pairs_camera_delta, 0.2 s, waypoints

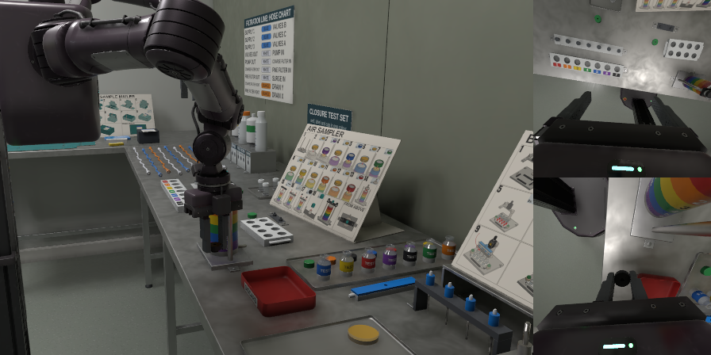R -108 140 992, 0 97 23, 83 -12 54, 27. L -233 -249 1442, -1 97 23, 43 21 -88, 110. Base. Camera 454, 1 -97 -23

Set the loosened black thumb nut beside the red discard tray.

R: position x=+0 y=+41 z=+10 rotation rx=+0.3 ry=-0.2 rz=-0.2 grip=-10 | L: position x=+1 y=+0 z=+0 | base forward=+0 left=+0 turn_left=+0.0
